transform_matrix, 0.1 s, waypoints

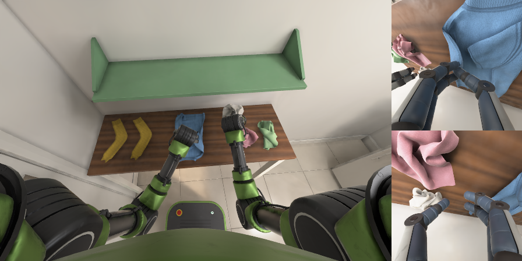R 563 -193 902, 37 11 -92, -44 89 -7, 27, tips 0 -22 145, 12 22 146, -12 21 146. L 484 9 891, 36 -43 -83, 21 90 -38, 0, tips 0 3 146, 12 -5 148, -12 -1 147. Base. Camera 101 0 1612, 52 0 -85, 0 -100 0
right matrix: -0.815 -0.445 0.372 0.563 -0.438 0.892 0.108 -0.193 -0.381 -0.075 -0.922 0.902; gripper: 0.027; thumb: 0.000 -0.022 0.145; index: 0.012 0.022 0.146; middle: -0.012 0.021 0.146
left matrix: -0.909 0.214 0.358 0.484 0.042 0.902 -0.430 0.009 -0.415 -0.376 -0.829 0.891; gripper: 0.000; thumb: 0.000 0.003 0.146; index: 0.012 -0.005 0.148; middle: -0.012 -0.001 0.147
base: 0.000 0.000 0.000

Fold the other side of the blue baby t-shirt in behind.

right matrix: -0.828 -0.426 0.365 0.613 -0.419 0.902 0.105 -0.143 -0.374 -0.066 -0.925 0.882; gripper: 0.026; thumb: 0.000 -0.023 0.146; index: 0.012 0.023 0.146
left matrix: -0.909 0.201 0.365 0.482 0.004 0.880 -0.475 0.027 -0.417 -0.431 -0.800 0.885; thumb: 0.000 -0.009 0.140; index: 0.012 0.008 0.142; middle: -0.012 0.008 0.142
